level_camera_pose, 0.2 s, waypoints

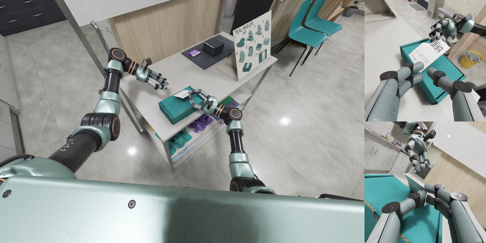R 44 508 472, -83 -5 56, 48 -59 65, 0, tips 0 -5 144, 12 6 146, -12 5 146. L -93 482 513, 82 56 -8, -1 -14 -99, 5, tips 0 12 146, 12 -10 147, -12 -10 146. Base. Head 4 58. Camera 627, 0 85 52, 100 0 0
R511627368417495556548441565000t500500500i500500500m500500500 L477621378582556492499486401005t500500500i500500500m500500500 B500500500 E500500

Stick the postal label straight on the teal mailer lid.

R512630367417500556546442568000t500511495i500488494m500489495
